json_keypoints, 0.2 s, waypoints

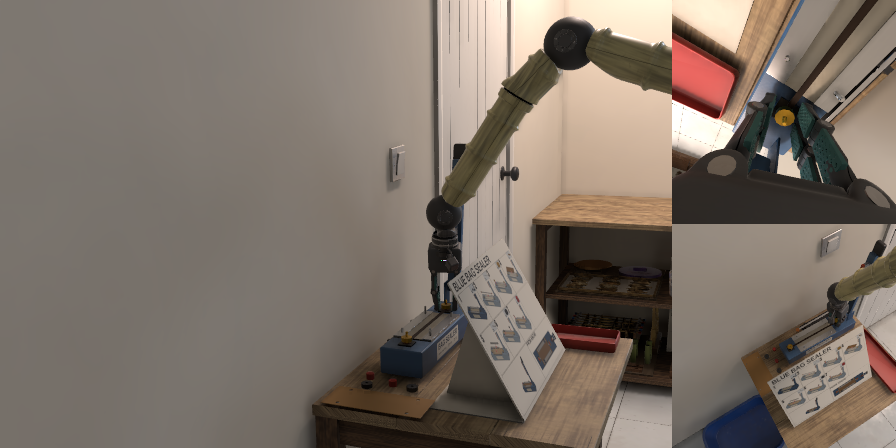R 625 -778 95, -7 -12 -99, 89 -45 -1, 31. Base. Camera 1432 1054 691, -27 -94 -19, -96 28 -3
{"arm": {"points": [633.3, -764.2, 213.9, 602.4, -766.9, 95.1, 648.1, -789.9, 94.8]}, "base": [0.0, 0.0, 0.000]}

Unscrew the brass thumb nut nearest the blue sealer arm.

{"arm": {"points": [639.4, -767.5, 213.9, 610.5, -757.6, 95.1, 641.8, -798.1, 95.1]}}
